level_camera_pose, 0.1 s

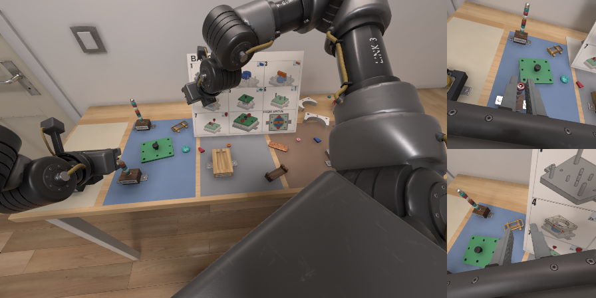R -97 313 507, -43 66 61, 81 0 58, 29. L -300 350 299, -8 59 80, 100 0 9, 14. Base. Head -35 48. Camera 490, 0 75 66, 100 0 0
R476578377457566561581500558029 L425588325492559580600500509014 B500500500 E500500

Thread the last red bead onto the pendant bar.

L425588325492559580600500509000
